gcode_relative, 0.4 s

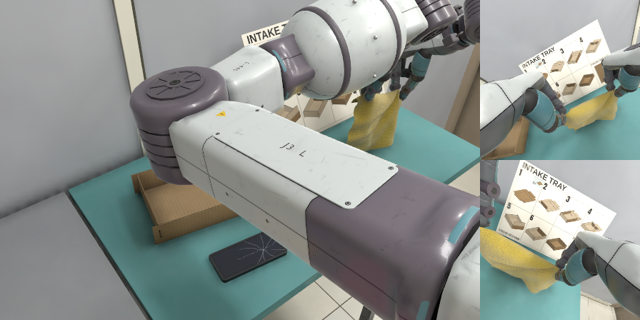R 608 -447 139, 1 12 -99, 99 -12 0, 0, tips 19 50 154, 31 64 155, 9 56 79. L 605 -273 214, -1 -10 -99, -100 10 0, 0, tips 21 -41 152, 28 -58 153, 9 -56 78. Base. Camera 164 459 710, 58 -50 -65, -66 -75 -1

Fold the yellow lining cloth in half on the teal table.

T1 G91 G1 X-6.4 Y-13.0 Z-4.0 A0.0 B0.0 C0.0 S0.1
T2 G91 G1 X-49.8 Y-10.1 Z-32.7
